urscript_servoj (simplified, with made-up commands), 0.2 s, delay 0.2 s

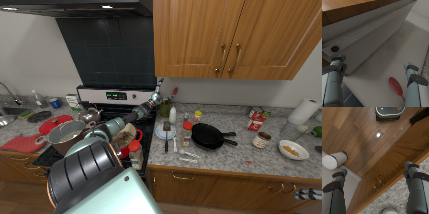R joints 53 0 55 0 -109 -90, 657 -237 1081, 0 0 -100, 0 100 0, 126, tips 0 -75 146, 12 74 147, -12 74 147. L joints 3 58 75 36 32 56, 625 607 1292, 92 0 40, 34 -51 -79, 126, tips 0 75 145, 12 -74 147, -12 -74 147. Torso joints 863. Camera 111 70 1643, 53 63 -57, 77 -64 0
right: servoj([0.9301, -0.0002, 0.9650, -0.0011, -1.8945, -1.5710])
right: rq_move(0)
right: set_thumb([0.000, -0.075, 0.146])
right: set_index([0.012, 0.074, 0.147])
right: set_middle([-0.012, 0.074, 0.147])
left: servoj([0.0457, 1.0167, 1.3072, 0.6275, 0.5522, 0.9701])
left: rq_move(0)
left: set_thumb([0.000, 0.075, 0.145])
left: set_index([0.012, -0.074, 0.147])
left: set_middle([-0.012, -0.074, 0.147])
set_torso([0.863])

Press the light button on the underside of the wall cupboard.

left: servoj([0.0430, 1.0250, 1.3125, 0.6451, 0.5428, 0.9744])
